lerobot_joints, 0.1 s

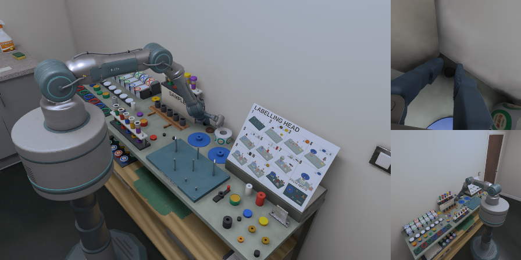R joints 11 85 69 -59 -20 -144, 787 -66 882, 62 19 -76, 29 -96 0, 29. Torso joints 470. Base. Camera -286 -1028 1902, 57 56 -60, 71 -70 2
{"j1.pos": 10.6, "j2.pos": 84.9, "j3.pos": 68.7, "j4.pos": -59.5, "j5.pos": -20.3, "j6.pos": -144.0, "grip.pos": 32, "t1.pos": 469.7, "forward.pos": 0.0, "left.pos": 0.0, "turn_left.pos": 0.0}

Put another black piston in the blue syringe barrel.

{"j1.pos": 10.6, "j2.pos": 84.9, "j3.pos": 68.7, "j4.pos": -59.5, "j5.pos": -20.3, "j6.pos": -144.0, "grip.pos": 20, "t1.pos": 469.7, "forward.pos": 0.0, "left.pos": -0.2, "turn_left.pos": 0.0}
